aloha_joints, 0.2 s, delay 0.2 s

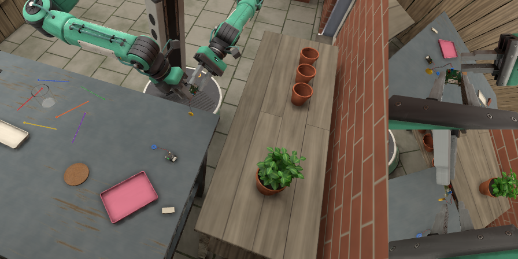R joints 30 64 -36 104 82 -64 90, 580 -359 233, 31 42 -85, 83 32 46, 20. L joints 34 -6 -56 80 -137 40 33, 559 -297 226, 29 -86 -41, -49 -50 71, 29. Torso joints 821. Camera 1060 -678 902, -44 33 -84, 59 80 0
[0.596, -0.106, -0.981, 1.402, -2.391, 0.691, 0.568, 0.26, 0.521, 1.111, -0.631, 1.814, 1.428, -1.112, 1.567, 0.18, 0.821]

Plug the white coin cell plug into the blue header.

[0.595, -0.105, -0.982, 1.400, -2.390, 0.689, 0.566, 0.17, 0.532, 1.150, -0.626, 1.806, 1.479, -1.117, 1.536, 0.18, 0.822]
